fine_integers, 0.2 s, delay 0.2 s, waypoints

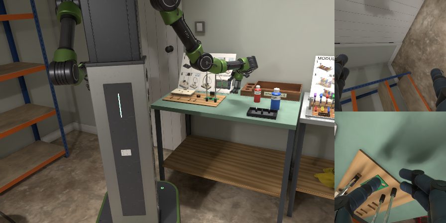R 409 -622 827, 20 29 -94, -92 -28 -28, 29, tips 0 -24 146, 12 22 147, -12 22 147. L 316 221 901, 87 0 -50, -50 0 -87, 126, tips 0 75 145, 12 -74 147, -12 -74 147. Base. Camera -1258 -238 1367, 93 3 -37, 1 -100 -6
40941,-62164,82660,-22648,16142,152,2892,0,-2365,14550,1151,2235,14661,-1152,2239,14661,31611,22125,90077,-15832,15855,-9138,12610,0,7513,14546,1151,-7402,14657,-1152,-7402,14657,0,0,0

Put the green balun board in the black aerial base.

41824,-61729,82673,-22613,16125,127,2938,0,-2390,14556,1151,2269,14670,-1152,2274,14670,31619,22105,90078,-15781,15857,-9103,12610,0,7519,14542,1151,-7410,14652,-1152,-7410,14652,19,74,7
